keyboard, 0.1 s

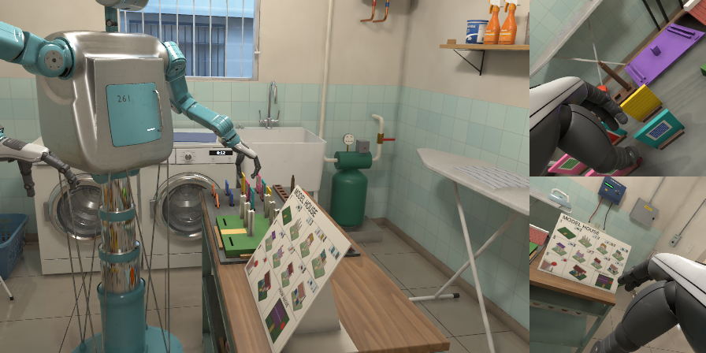R -467 321 985, 33 92 21, 94 -30 -18, 96, tips 15 -12 123, 21 106 124, 4 106 125. L -54 501 1782, -2 100 0, -98 -2 -21, 32, tips 15 -24 124, 24 -70 125, 7 -71 125. Base. Camera 1450, 1 27 96, 100 -4 0

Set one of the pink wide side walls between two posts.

L> f3 w14 x4 thumb 0 -3 0 index 0 2 0 middle 0 2 0
